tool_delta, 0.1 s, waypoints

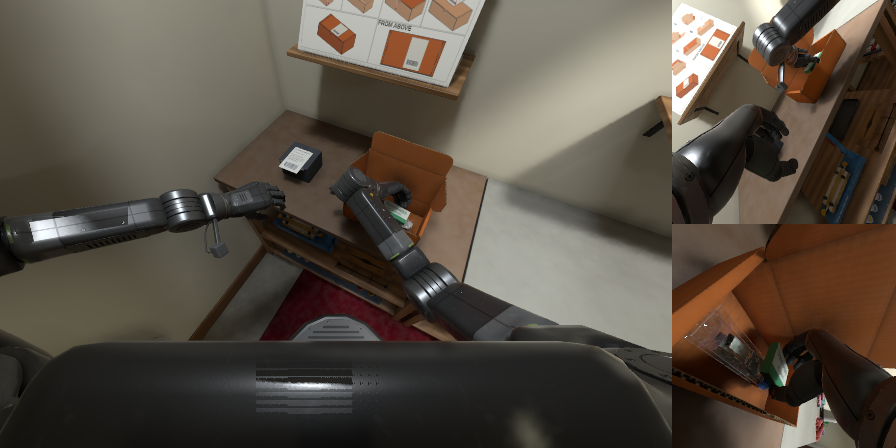R 188 588 405, 53 79 -30, 55 -5 83, 44, tips 15 16 125, 20 76 125, 4 74 125, -13 69 122, -27 70 109. L -178 521 355, 16 92 36, -85 31 -42, 40, tips 15 -19 124, 21 -74 125, 4 -75 125, -13 -75 122, -27 -77 109. Base. Head 0 58. Camera 1411, 0 86 52, 100 0 0

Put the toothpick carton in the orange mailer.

R509500513499501500485t501511498i499491499m501497499l500500500 L501500499500500500499t500500500i500500500m500500500r500500500l500500500 B500500500 E498498
